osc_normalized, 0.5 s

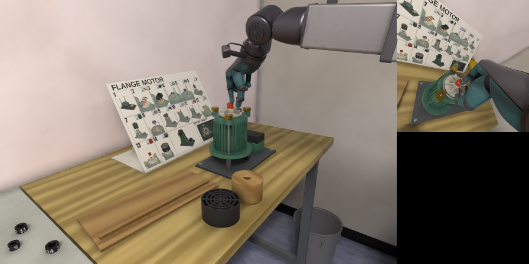R 745 -125 1034, 6 -4 -100, 80 -59 7, 10, tips 14 27 122, 15 68 123, 7 36 87, -9 31 78, -18 32 71. Base. Camera 387 511 1194, 58 -74 -33, -80 -60 -4

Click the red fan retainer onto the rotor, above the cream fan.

[0.104, -0.075, 0.031, 0.000, 0.000, 0.000, 0.78, 0.000, 0.000, 0.000, 0.000, 0.000, 0.000, 0.000, 0.000, 0.000, 0.000, 0.000, 0.000, 0.000, 0.000, 0.000, 0.000, 0.000, 0.000]
